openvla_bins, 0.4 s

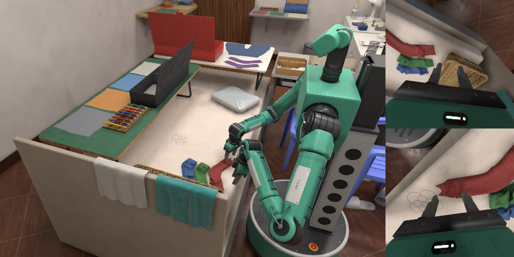R 229 169 1677, -10 76 65, -74 38 -56, 60. L 204 243 1328, -26 77 58, -10 58 -81, 40. Base. Camera 1150, 0 -82 -57

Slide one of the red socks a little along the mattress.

126 144 138 128 128 128 139 128 128 128 128 128 128 93 128 128 128
